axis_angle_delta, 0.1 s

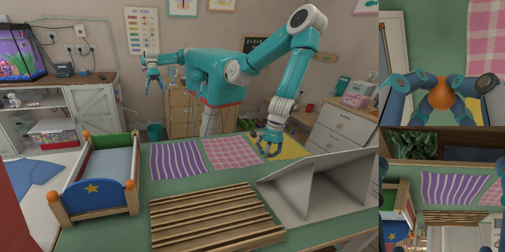R 396 7 226, 7 55 -83, -62 67 39, 126, tips 0 -73 123, 72 0 123, 0 72 123, -72 0 123. L 88 580 95, 1 0 -100, 56 -83 0, 17, tips 0 15 122, 15 0 122, 0 -16 122, -16 0 122. Base. Camera 630 956 546, -38 -78 -50, -91 42 3

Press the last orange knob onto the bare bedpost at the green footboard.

right position: 0.0 0.0 0.0
left position: 5.0 -1.6 1.1; rotation: -0.67 -0.72 0.19 0.2; gripper: 0.2; thumb: 0.0 -2.7 -2.0; index: -3.4 0.0 -2.8; middle: 0.0 3.8 -3.1; ring: 3.6 0.0 -2.9
base: 0.0 0.0 0.0
